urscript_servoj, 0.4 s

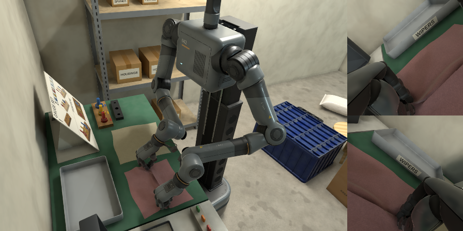R joints 19 -1 -68 81 -21 -85 87, 438 115 15, 1 0 -100, 98 -21 1, 0, tips 17 33 121, 23 43 122, 6 39 120, -13 40 61. L joints -13 42 -18 111 25 -47 16, 469 312 15, 0 1 -100, -98 20 0, 0, tips 17 -28 122, 23 -43 122, 6 -41 121, -13 -40 61. Torso joints 741. Base. Camera 797 787 915, -47 -63 -62, -82 56 5
servoj([0.3273, -0.0108, -1.1916, 1.4115, -0.3629, -1.4759, 1.5174]) # right
rq_move(255) # right
set_thumb([0.017, 0.033, 0.121]) # right
set_index([0.023, 0.043, 0.122]) # right
set_middle([0.006, 0.039, 0.120]) # right
set_ring([-0.013, 0.040, 0.061]) # right
servoj([-0.2302, 0.7382, -0.3115, 1.9391, 0.4301, -0.8218, 0.2824]) # left
rq_move(255) # left
set_thumb([0.017, -0.028, 0.122]) # left
set_index([0.023, -0.043, 0.122]) # left
set_middle([0.006, -0.041, 0.121]) # left
set_ring([-0.013, -0.040, 0.061]) # left
set_torso([0.741])
set_base([0.000, 0.000, 0.0000])

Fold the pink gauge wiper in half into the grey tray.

servoj([0.3268, -0.0093, -1.1886, 1.4272, -0.3649, -1.4885, 1.5086]) # right
set_thumb([0.019, 0.045, 0.118]) # right
set_index([0.023, 0.038, 0.119]) # right
set_middle([0.006, 0.038, 0.119]) # right
set_ring([-0.013, 0.042, 0.057]) # right
servoj([-0.2342, 0.7422, -0.3061, 1.9499, 0.4307, -0.8227, 0.2838]) # left
set_thumb([0.018, -0.046, 0.117]) # left
set_index([0.022, -0.037, 0.119]) # left
set_middle([0.006, -0.038, 0.119]) # left
set_ring([-0.013, -0.041, 0.057]) # left
set_base([0.000, 0.000, -0.0009])
